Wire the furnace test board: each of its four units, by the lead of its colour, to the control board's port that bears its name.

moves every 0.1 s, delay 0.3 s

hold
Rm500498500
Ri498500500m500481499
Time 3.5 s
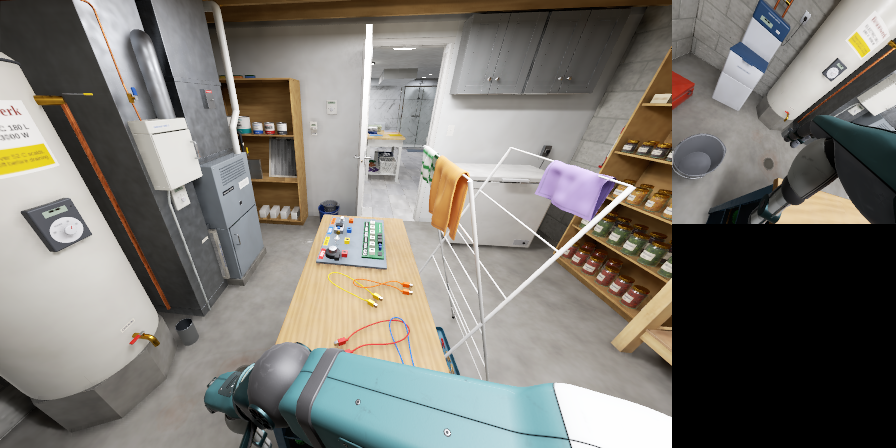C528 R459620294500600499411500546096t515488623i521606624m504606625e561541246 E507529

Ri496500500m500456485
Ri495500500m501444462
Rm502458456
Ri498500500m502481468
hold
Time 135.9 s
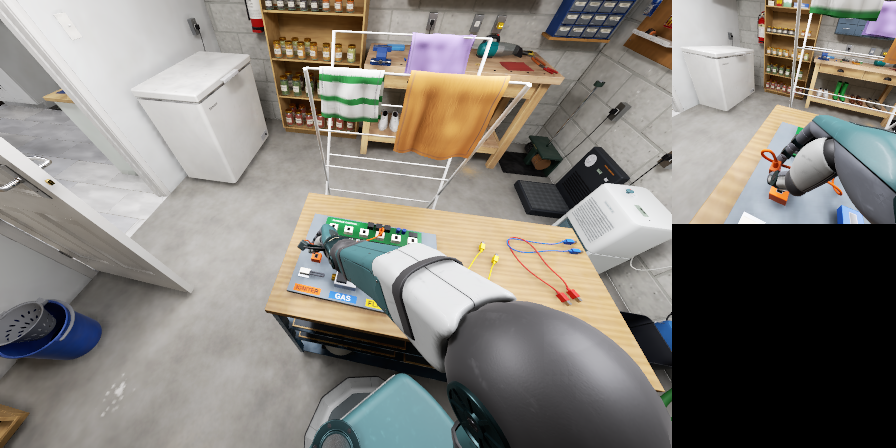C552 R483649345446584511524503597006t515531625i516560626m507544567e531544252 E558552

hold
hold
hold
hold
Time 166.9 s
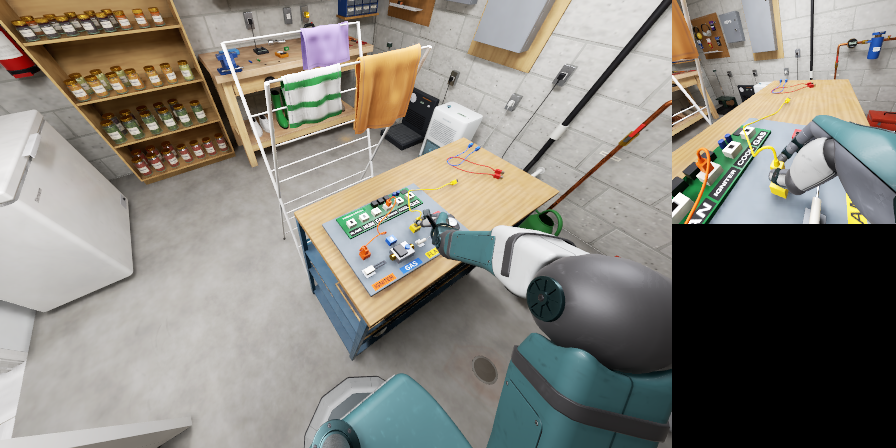C552 R573654374457570558584506554002t515535624i516559625m507545563e560554268 E558552

Ri501493498
Rt499508498i501491497
Rt499509497i501490497
Rt500511497i502489496m500500499
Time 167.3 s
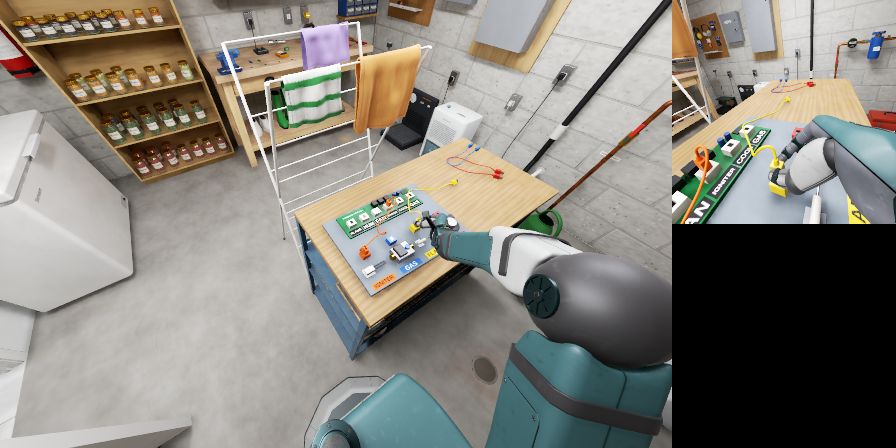C552 R573656375457569558584506554002t516535624i516559625m507545563e560555269 E558552

Rt501516494i503484494m499500500
R500503499500500500500t502527488i505474487m500500501
R500503499501500500500t503534483i506467482m500500501
R500504499501500500500i506467481
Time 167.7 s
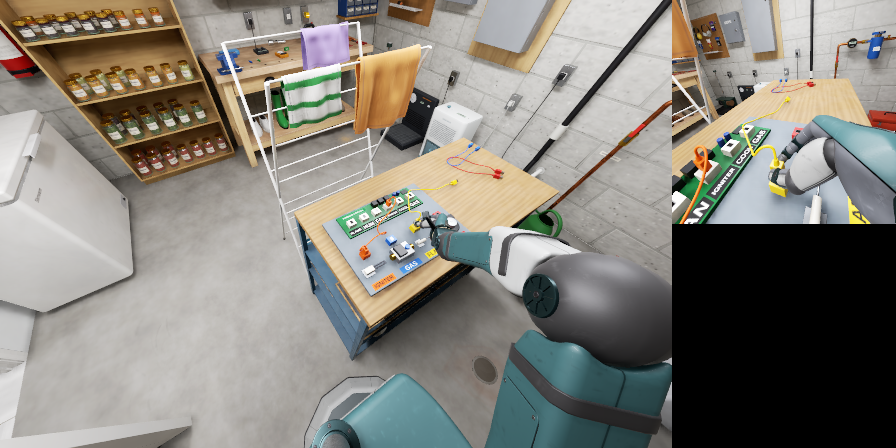C552 R573656375458569558584506554001t516535624i516558625m507545563e560555269 E558552

R499505499m500500499
R499507499
R499510499
R498513499
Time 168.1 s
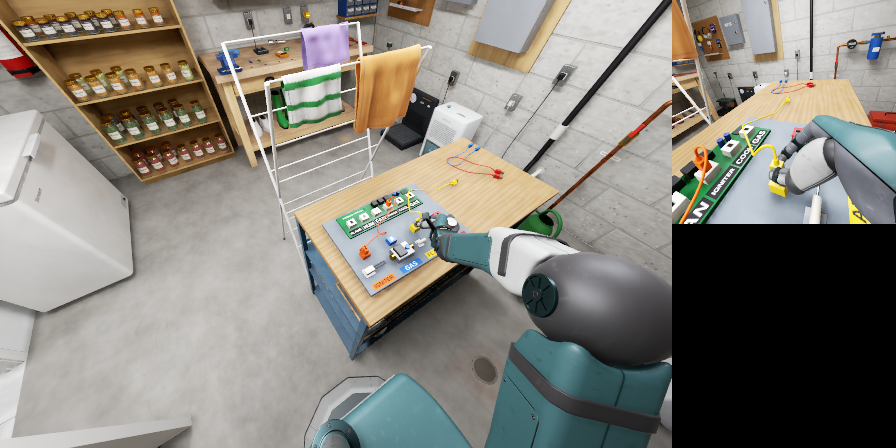C552 R573656375458568559584505554000t516536624i517558624m507545564e560555269 E558552

R498514499
R498516499
R497518499t503534482
R497518499
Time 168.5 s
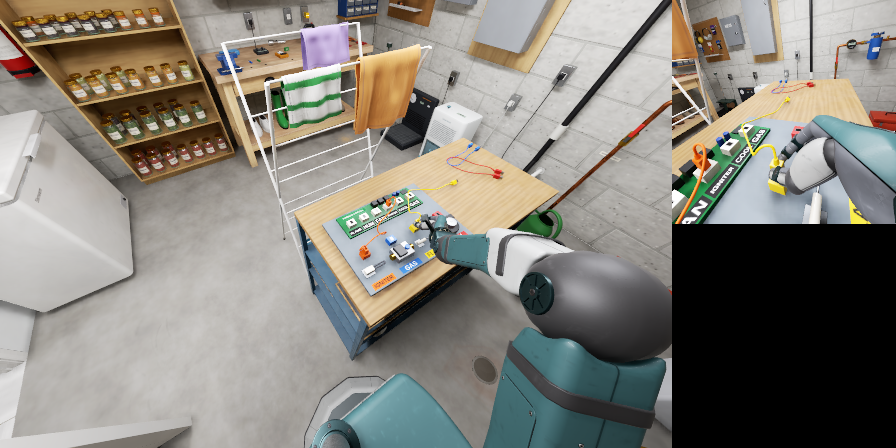C552 R573658375458568560584504554000t517537623i517558624m507545563e560556270 E558552

R497513499
R498508499
R499503499
R499500500
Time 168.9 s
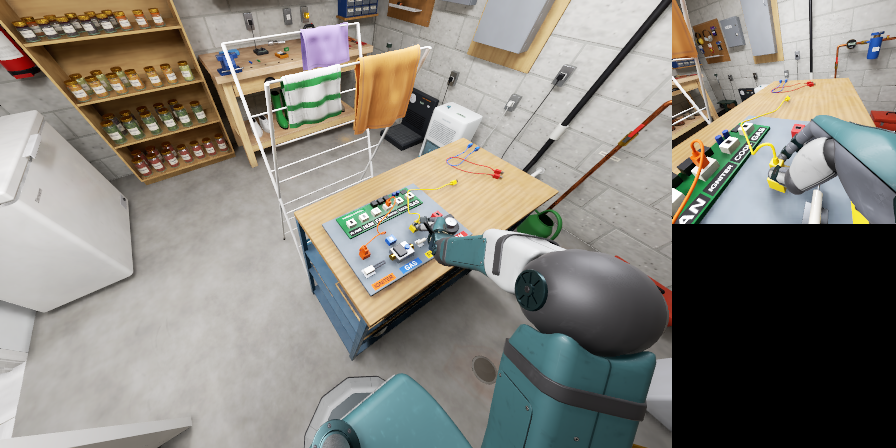C552 R573659375458567561584504554000t518537623i517558624m507545563e560557272 E558552

R499498500
R499498499
hold
hold
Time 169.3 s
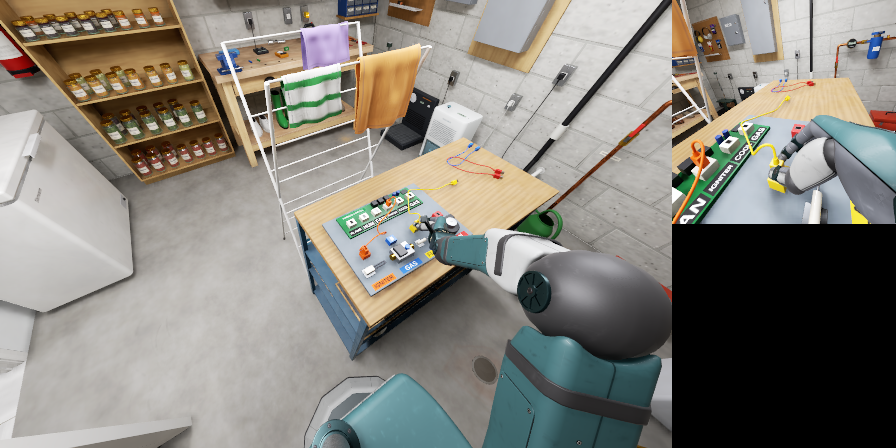C552 R573658374458568560584505554000t517537623i517558624m507545563e560556270 E558552

Rt502518493i503482493
Rt500501500i500499500
Rt500498500i500502500
R499499500t500496500i499504500
Rt500490500i500508500m500500502
Rt500490500i499509500m500497504
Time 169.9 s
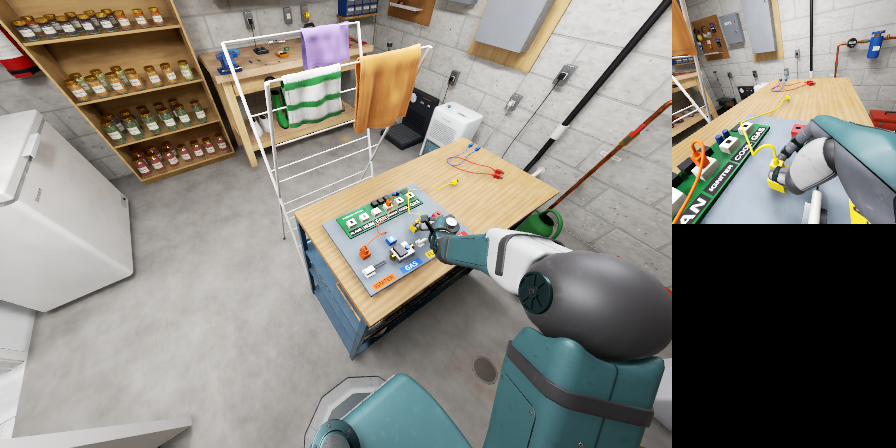C552 R573658374458569559584505554002t516536624i517560625m507545563e560556270 E558552

Rt499493500i499505500m500498508
Ri499501500m500499507
R502495498m500501506
R505486494500501500500
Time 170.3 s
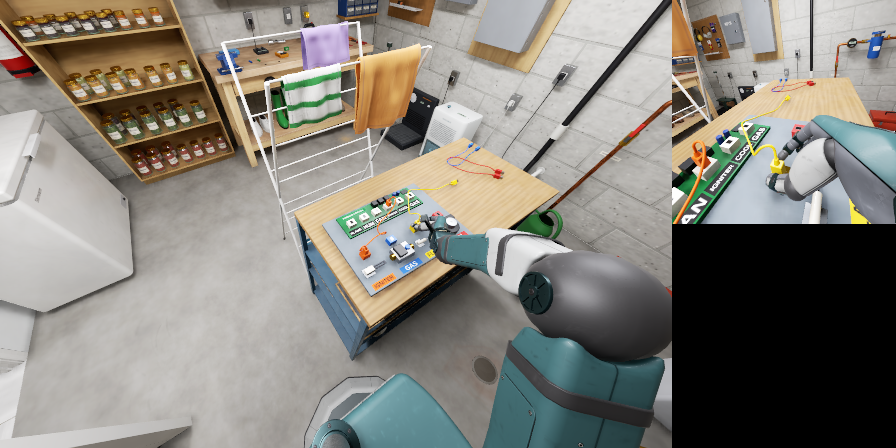C552 R573658374458569559584505554014t516527624i516568625m507543566e560556270 E558552

R507473490t500500501
R507462489500502500500m500500502
R506459491
R504463494
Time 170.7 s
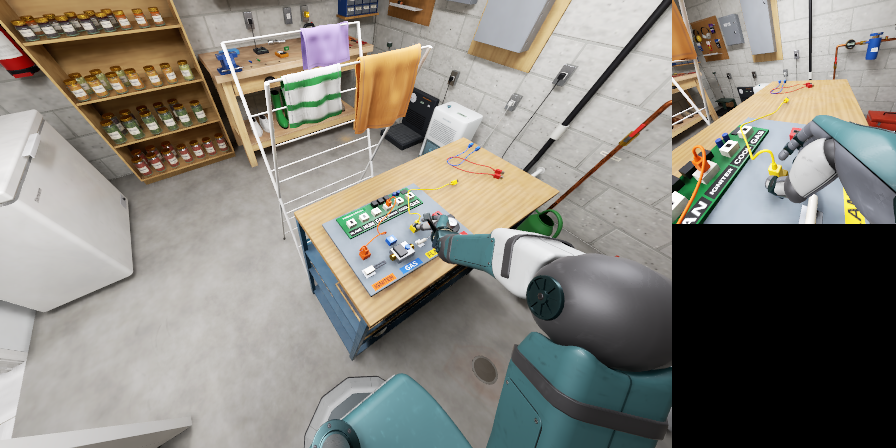C552 R574654373458569559584505553016t515525624i515568625m507543573e560554268 E558552

R502474497
R501488499500500500500
R500497500
hold
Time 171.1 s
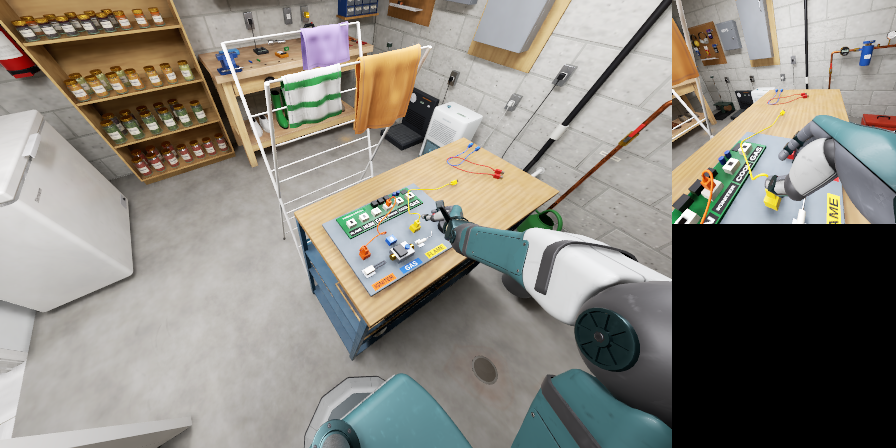C552 R576637369459569560585505552015t515525625i515568625m507543574e559545256 E558552

hold
B503500500
B511500500
B522500499
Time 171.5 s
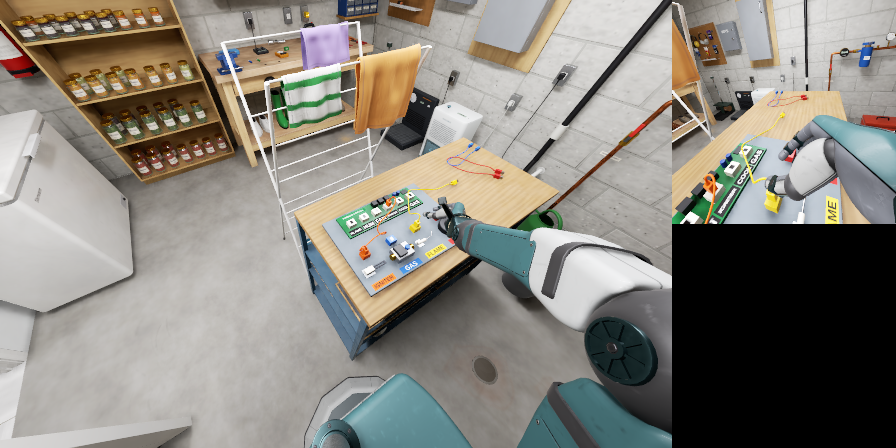C552 R576637369459569560585505552015t515525625i515568625m507543574e559544255 E558552

B534500499
B545500499
B554500499
B560500498
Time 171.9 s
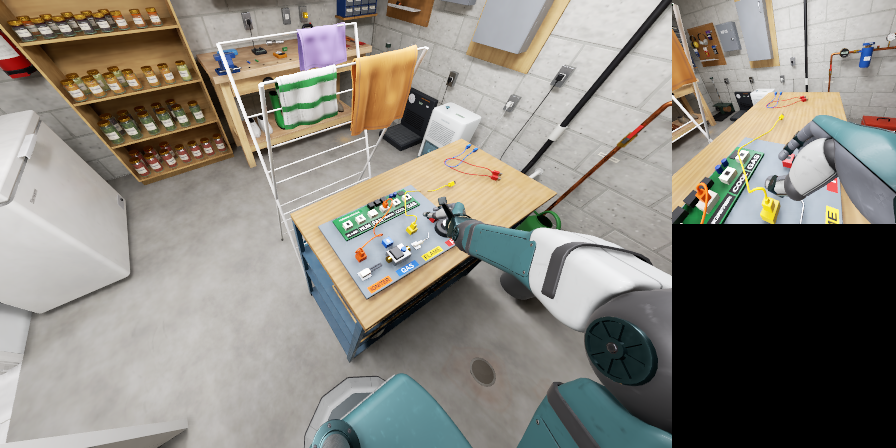C552 R576636369459569560585505552015t515525625i515568625m507543574e559544255 E558552

B565500498
B567500498
B567500498
B565500498
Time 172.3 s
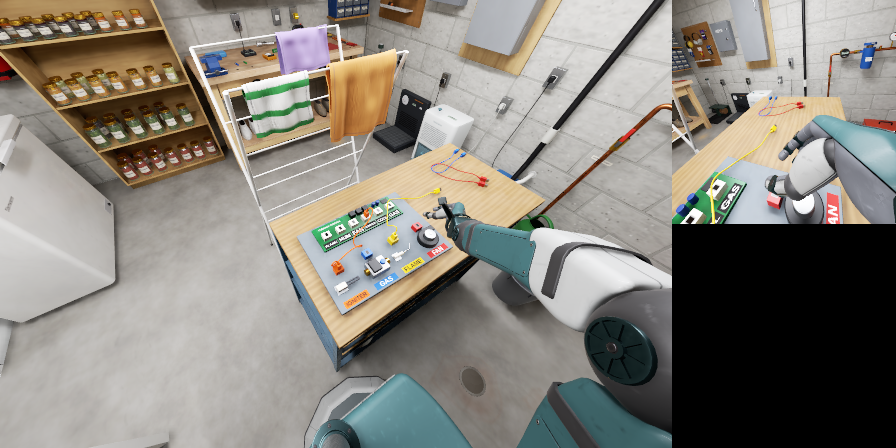C552 R576637369459569560585505552015t515525625i515568625m507543574e556544253 E558552

B561500498
B554500499
B545500499
B535500499
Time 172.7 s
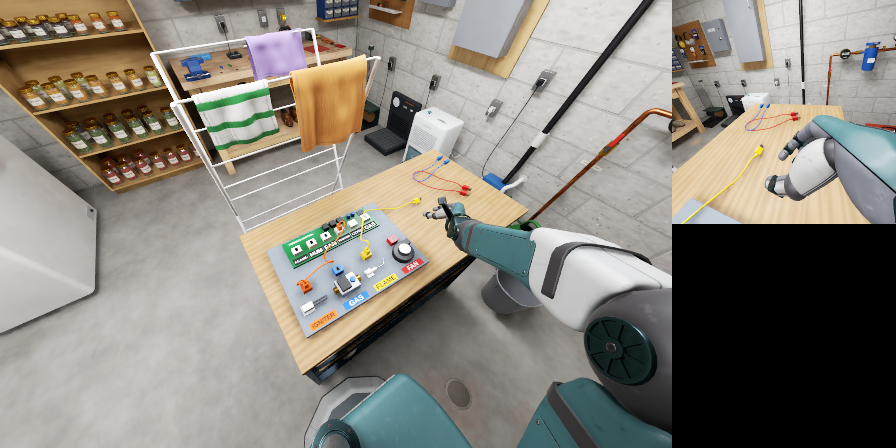C552 R576637369459569560585505552015t515525625i515568625m507543574e556544253 E558552

B524500499
B512500500
hold
hold
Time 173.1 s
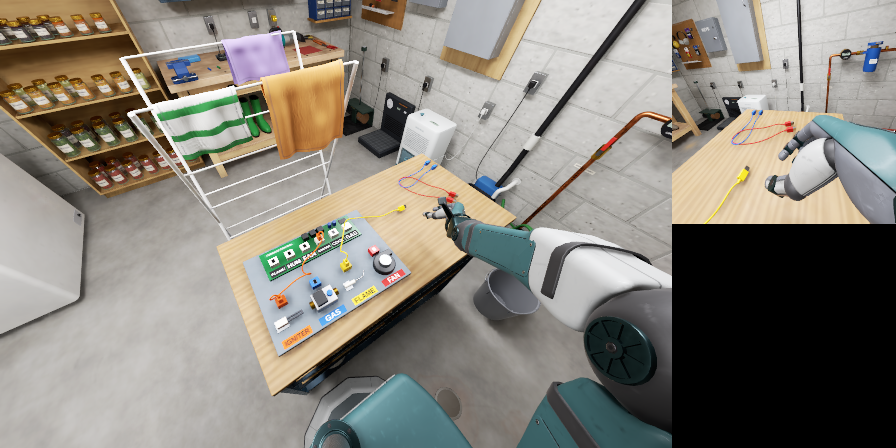C552 R576637369459569560585505552015t515525625i515568625m507543574e558544255 E558552

hold
hold
hold
hold
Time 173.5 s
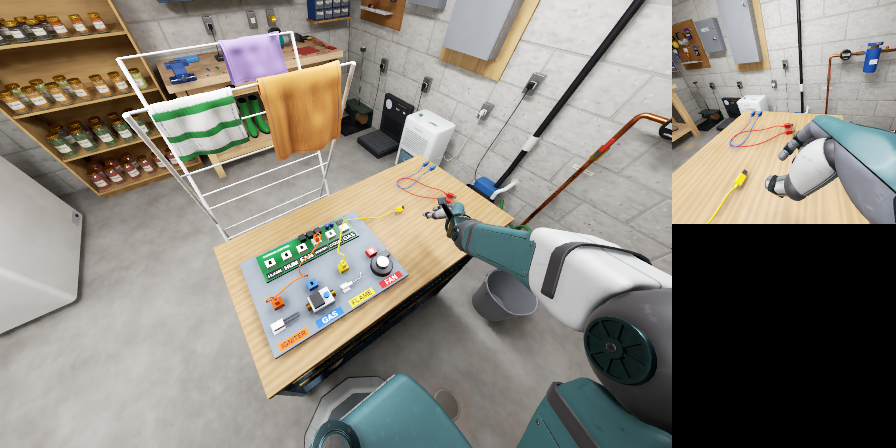C552 R576637369459569560585505552015t515525625i515568625m507543574e559544255 E558552

R499499505495494494500t500502500
R498498510491488487500t500507498i500495499m500501499
R497498514488483482500t500501500i500499500m499501500
R496498516486480481500
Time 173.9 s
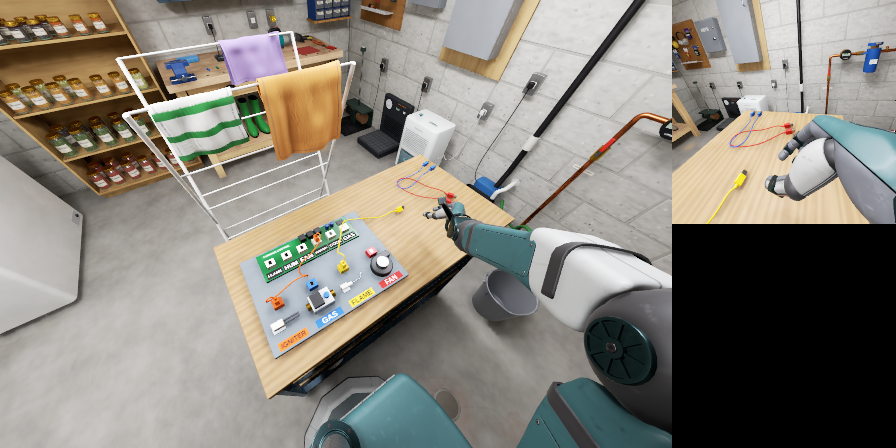C552 R576637369459569559585505553015t515525625i515568625m507543574e559544255 E558552

R496498517485479481500
R496498517486478481500
R496498517487477482500t500499500
R495499516487476483500
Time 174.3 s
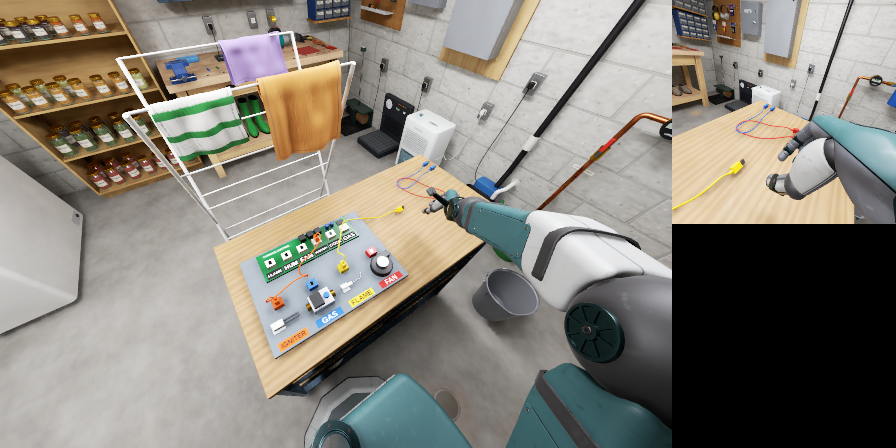C552 R575636375468588535569496573013t515527624i516567625m506544574e559547259 E558552

R494500516487475483500
R494499516487474484500
R495499516488474485500
R495500515488474486500
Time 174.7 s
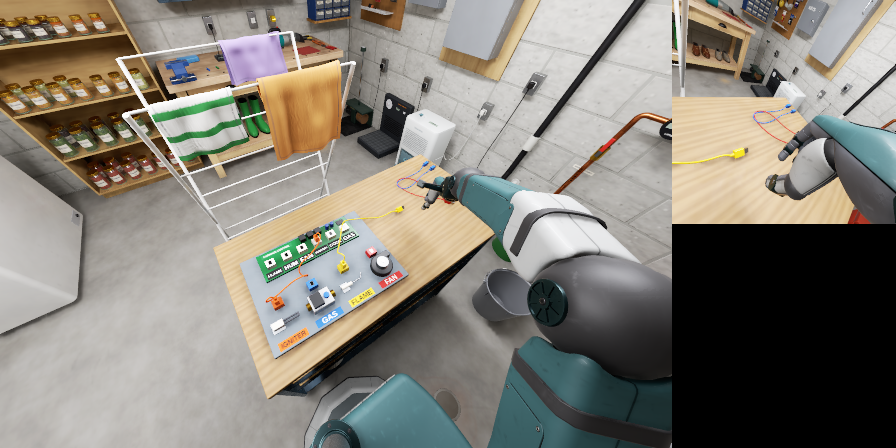C552 R574637381485599508539499592014t515526624i516567625m506544574e559552266 E558552

R494501515488473487500
R494501515489472487500
R495503514489472488500
R495508514490472489500
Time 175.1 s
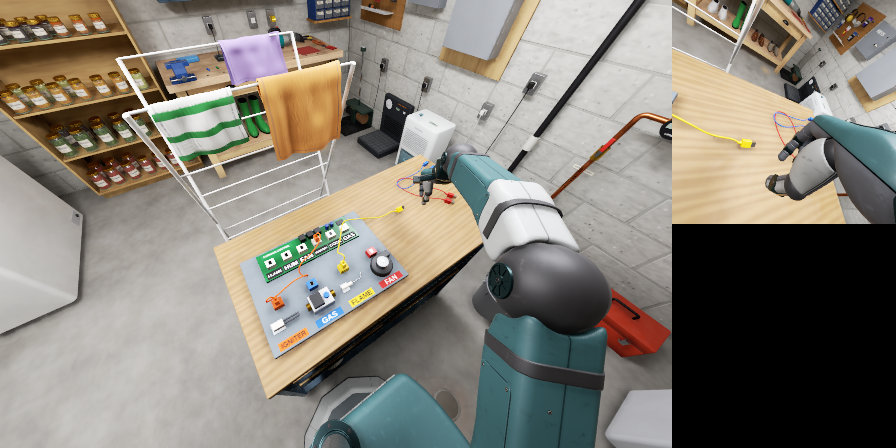C552 R573636386508599488503512599014t515526624i516567625m506544574e559562276 E558552

R495525513491473490500
R496541511493475491500
R497545508496481494500
R498537506498487496500
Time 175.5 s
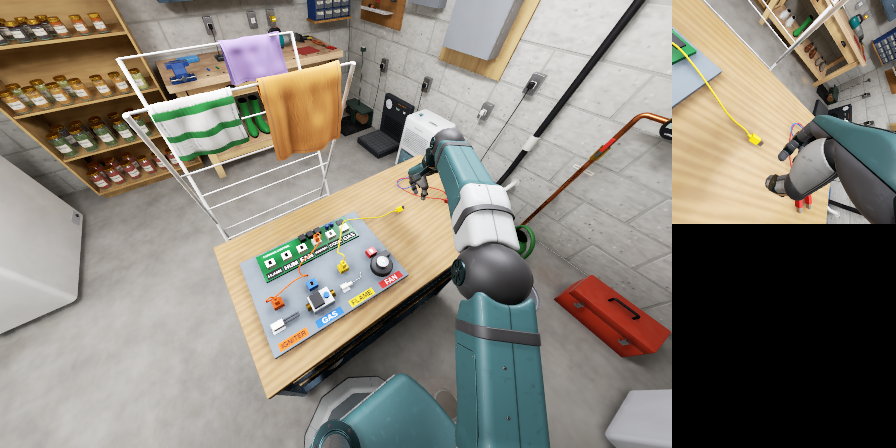C552 R571639392531593481467529590014t515526624i516567625m506544574e558580288 E558552

R499521503499493498500
hold
R500500500
hold
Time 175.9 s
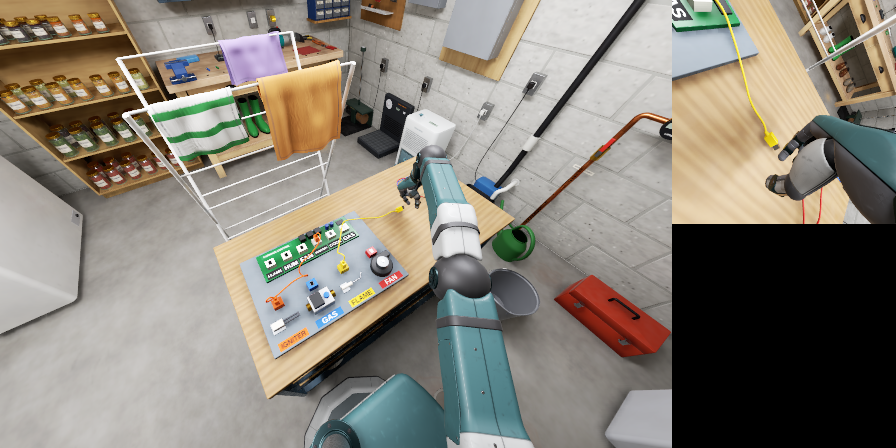C552 R571656395543589485448538577014t515526624i516567625m506544574e557600295 E558552

R499500500501500500500t500501500
R492504503502498499500
R485507507504496499500
R480511510506494498500
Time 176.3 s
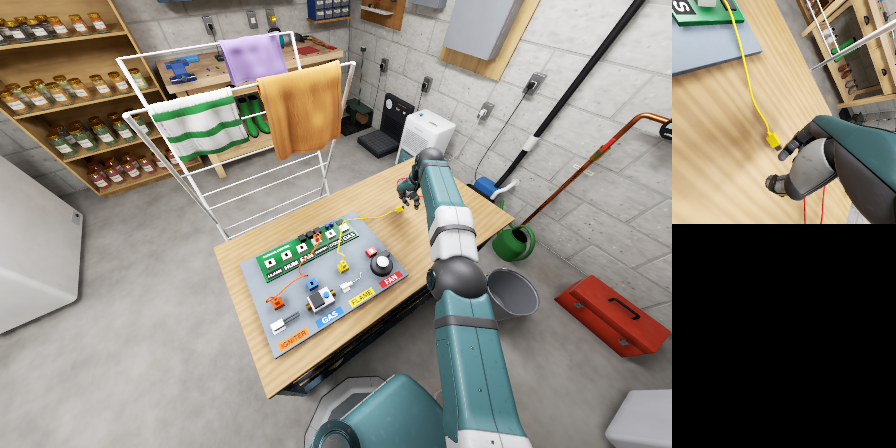C552 R571657395544589485448538576014t515526624i516567625m506544574e557603295 E558552

R480512510506494498500t500499500
R484514507504495499500
R491516505503497499500
R497515503
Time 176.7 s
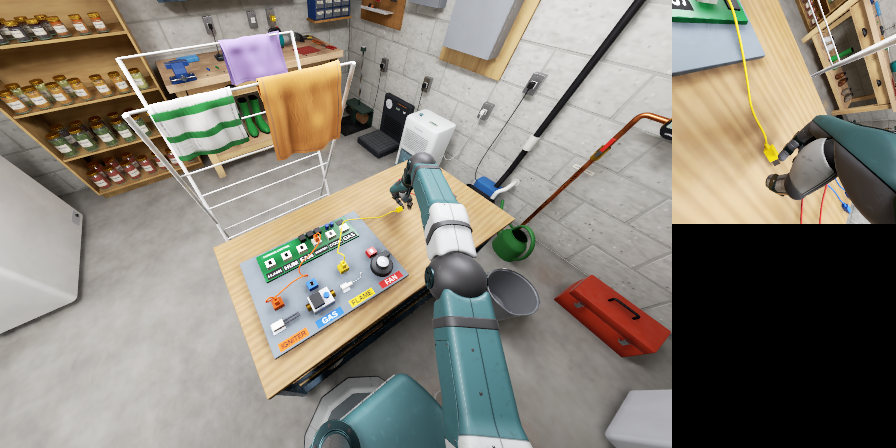C552 R563661399546589495443534575013t515527624i516567625m506544574e553597295 E558552

R499510500
R500505500
R500502500
hold
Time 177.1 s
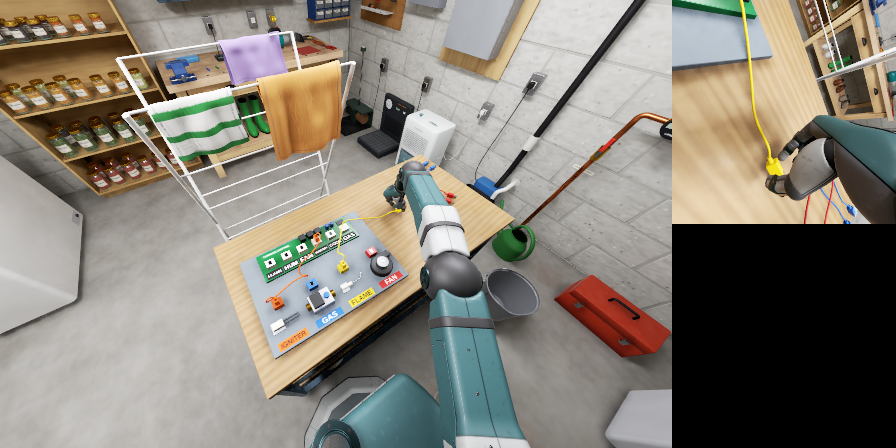C552 R561666401547588498441533574014t515526624i516567625m506544574e552598295 E558552

Rt500503500i499497500
Rt500505499i500497499
Rt501509498i501493498m500500497
Rt501508498i501494498
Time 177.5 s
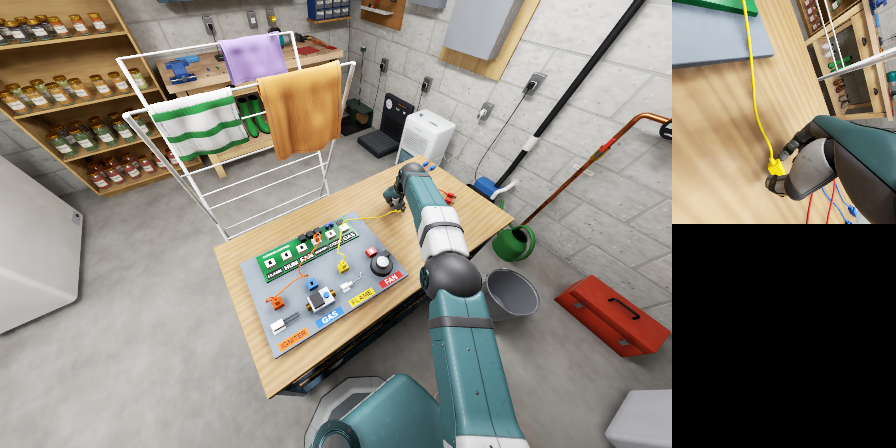C552 R561667401547588498441533574014t515527624i515567625m506544574e552599295 E558552

R500500500m500500497
Ri500498500m500500497
Rm500500497
Ri500498500m500500497
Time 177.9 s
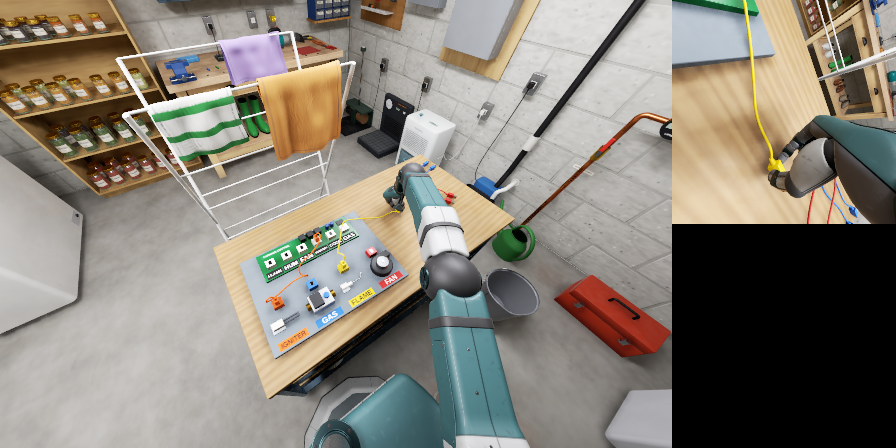C552 R561667401547588498441533574003t516534623i516561623m506544571e552599295 E558552

R500501500t500503500i500497500m500500497
Rm500500497
Rt500504499i500497499m500500497
Rm500500497
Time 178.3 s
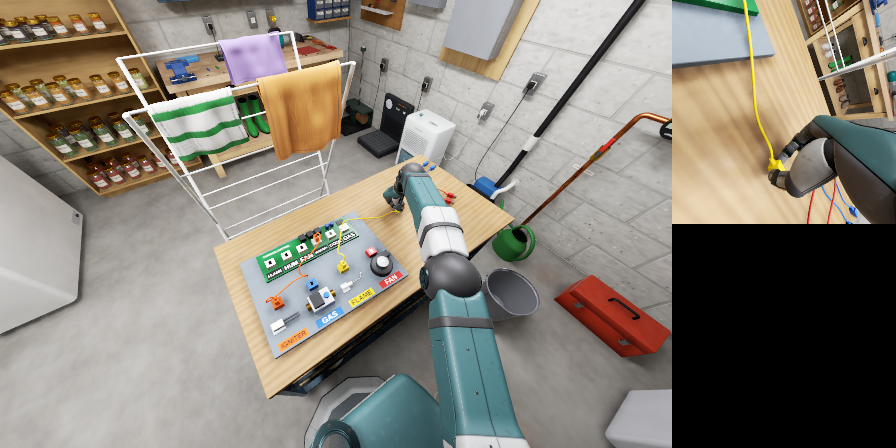C552 R561667401547588498441533574003t516534623i516560624m506544568e552599295 E558552

Rt500505499i500497499
Rt501505499m500501498
hold
hold
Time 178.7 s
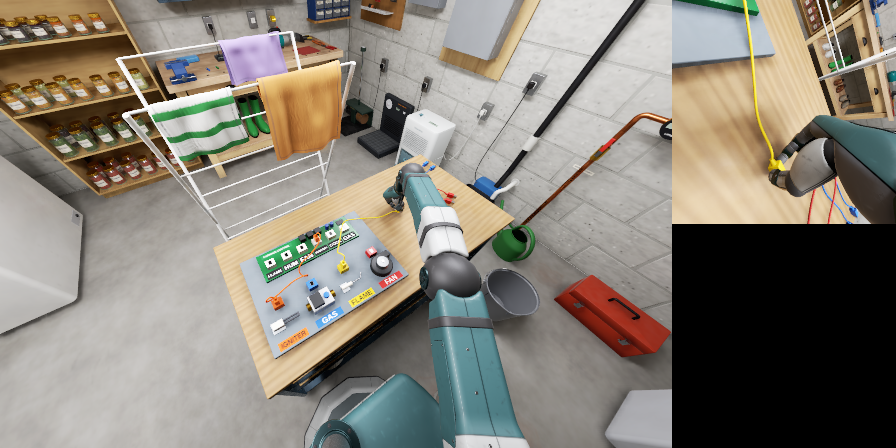C552 R561668401547588498441533574002t515534623i516560624m506544564e552599295 E558552

R500501499506499499500i501496499
R500502498512497498500
R499502496516496497500
R499503496518495496500
R498503496518493494500
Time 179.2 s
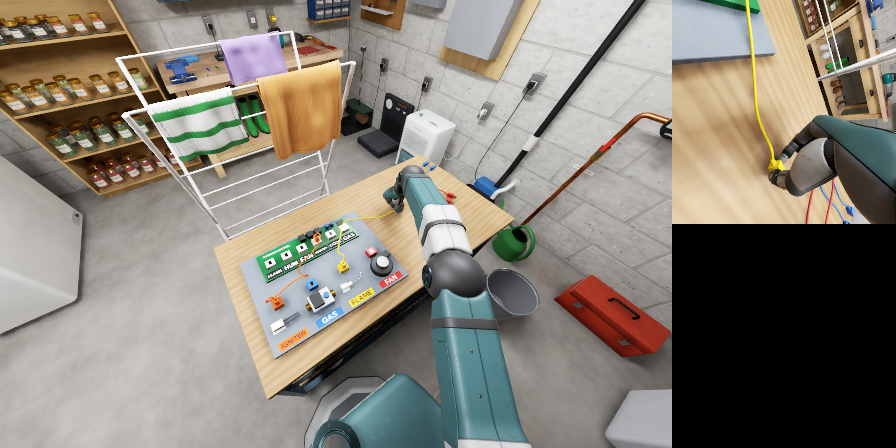C552 R561668401548588506440527575003t515535623i516559624m506545563e552590293 E558552

R498503496517492492500
R499503497514492492500
R499503498510494493500
R499502499505497496500
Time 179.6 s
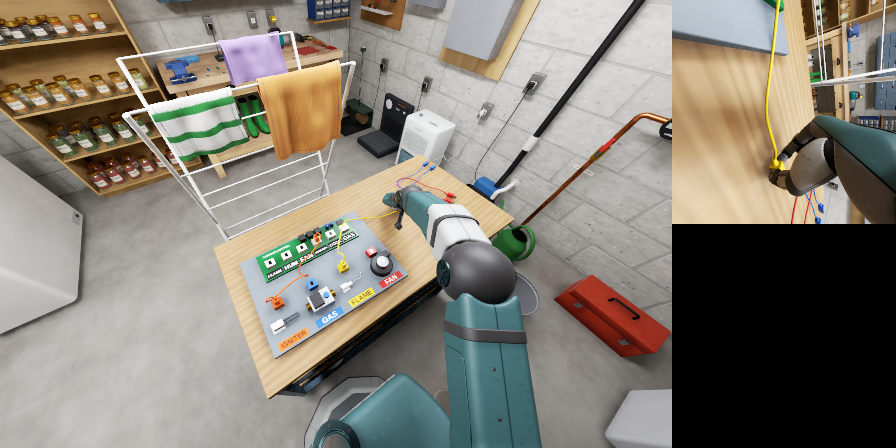C552 R561668400552580529436514575003t515535624i516559624m506545563e551579288 E558552

hold
hold
R500482500500500500500t501507498i500495499
R499462500500501501500t502512496i501490497
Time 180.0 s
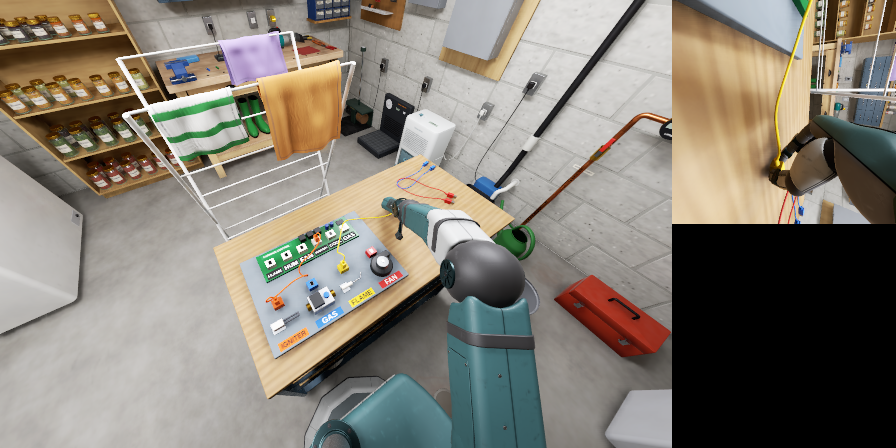C552 R561669400555572543431510572003t515535624i516559624m506545563e551576286 E558552

R498444498501503504500t502513496
R497440496502506507500i502488496
R495444494502510513500
R492454491502515519500i502487496
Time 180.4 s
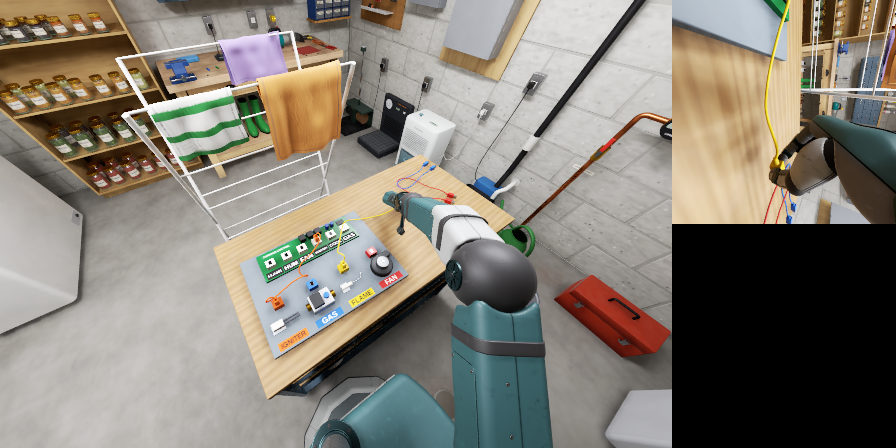C552 R561658400555572542432509573001t516536623i516559624m506545563e551572284 E558552

R490472489503518524500
R489489488504519525500
R490498488503519526500
R490499487503519526500
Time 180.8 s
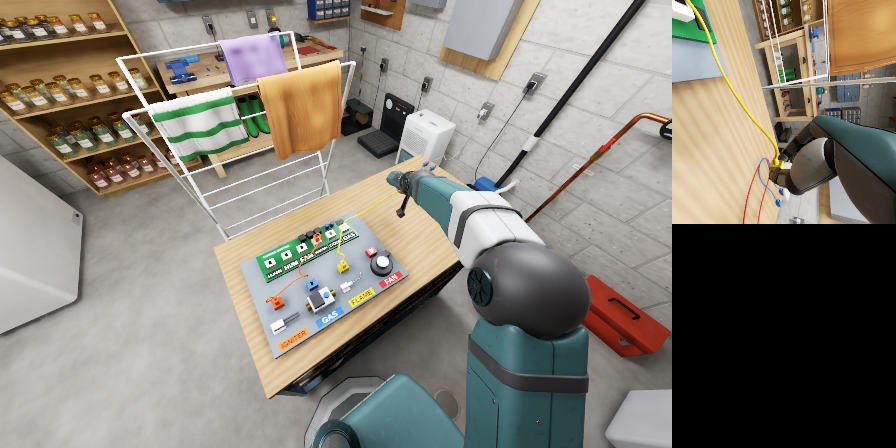C552 R557637396542584535448490585001t516536623i516559625m506545563e550558273 E558552

R490499486503519527500
R489499486503518527500
R489500487503518527500
R490501487503518527500
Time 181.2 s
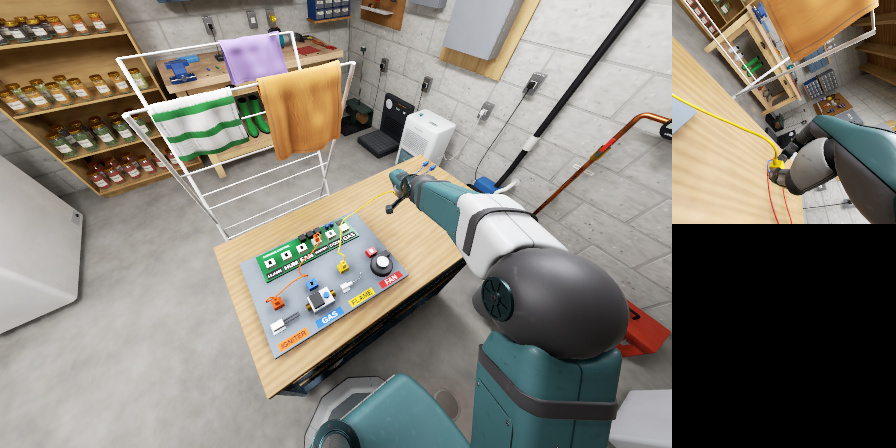C552 R552636391520593531476473594001t516536623i516559625m506545563e550555270 E558552

R490500486503517527500
R489501486503517527500
R489501486502517528500
R489502486502516528500
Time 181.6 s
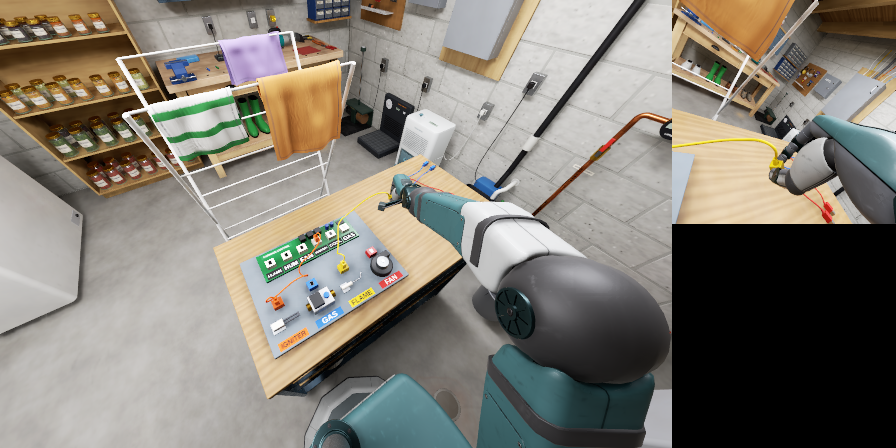C552 R546636385488593535518468593001t516536623i516559625m506545563e549550265 E558552

R489501485503516528500
R489501485502516528500
R489502486502514527500
R490502487502512524500
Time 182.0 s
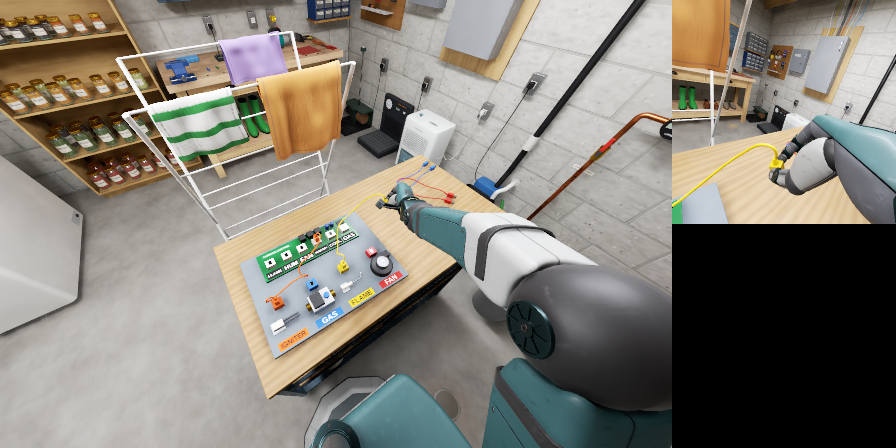C552 R540636379462581545551478583001t516536623i516559625m506545563e548547261 E558552

R492502490501509519500
R494501493500506514500
R497501497500503507500
hold
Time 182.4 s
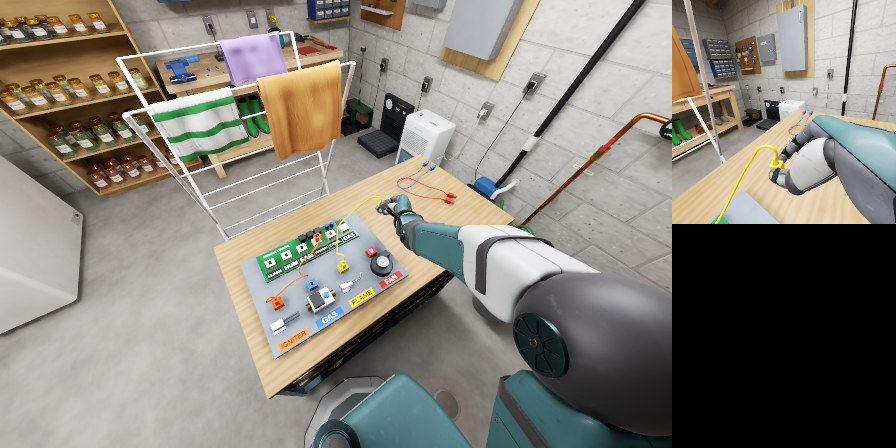C552 R536637374446565554568496573001t516536623i516559625m506545563e547546259 E558552

R500500500500500500500
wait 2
B497500500
B490500500
B480500500
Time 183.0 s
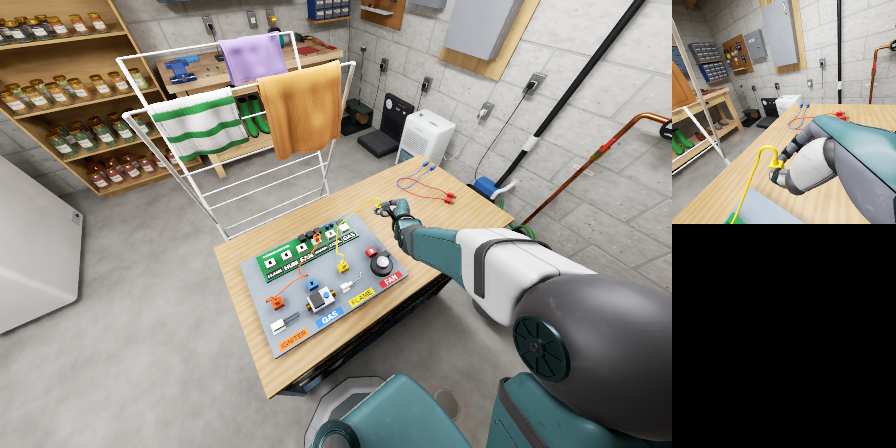C552 R535637373443560556572502570001t516536623i516559625m506545563e547546259 E558552

B469500500
B458500500
B449500500
B443500500
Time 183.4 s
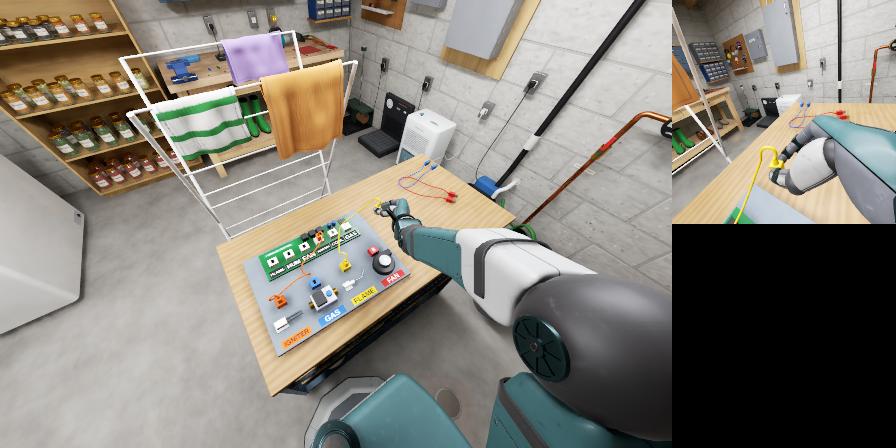C552 R534637373443560556572502570001t516536623i516559625m506545563e547546258 E558552

B437500500
B433500499
B431500499
B431500500
